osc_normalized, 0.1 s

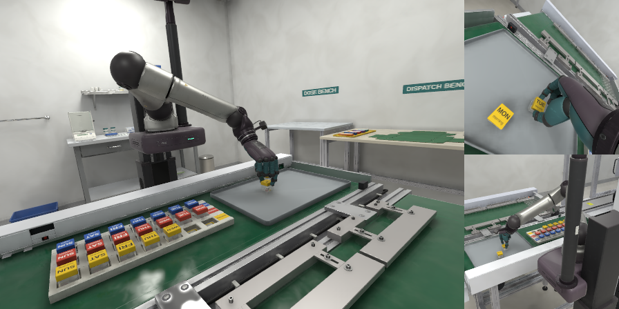R 538 159 39, 0 0 -100, 100 6 0, 15, tips 15 26 125, 15 69 126, 6 43 74, -10 40 66, -22 39 60. Base. Camera 1067 -345 286, -80 56 -21, 59 81 -8

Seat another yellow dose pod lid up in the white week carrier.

[0.000, 0.000, 0.000, 0.000, 0.000, 0.000, 1.00, 0.003, 0.026, -0.007, 0.006, -0.026, -0.007, 0.000, 0.000, -0.006, 0.000, 0.000, -0.006, 0.003, 0.000, -0.006, 0.000, 0.000, 0.000]
